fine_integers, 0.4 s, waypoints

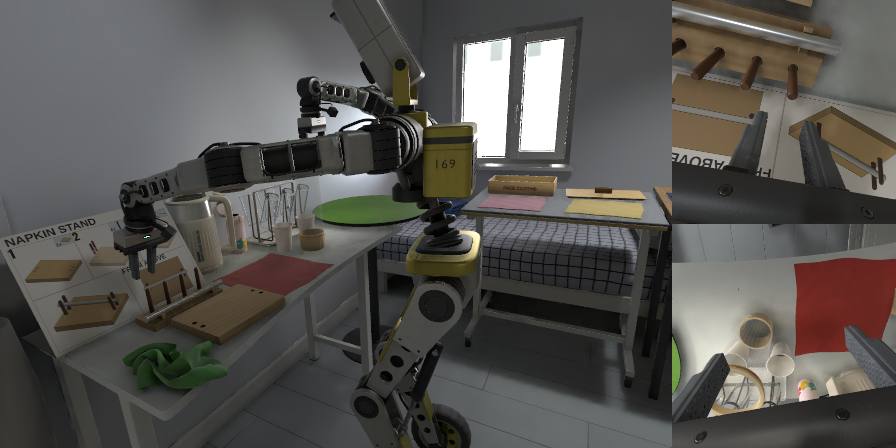R 374 -150 1107, 0 0 -100, 0 100 0, 110. L 635 348 886, 24 -4 -97, 18 98 0, 32. Base. Camera -188 1001 1240, 39 -88 -28, -92 -38 -7
37421,-15023,110657,1,-31412,-5,11000,63539,34777,88577,2659,28845,-333,3182,0,0,0

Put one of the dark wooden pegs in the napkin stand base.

37431,-15023,110666,-2,-31413,-6,11000,63146,35253,81093,2639,28844,-328,3182,1,6,3
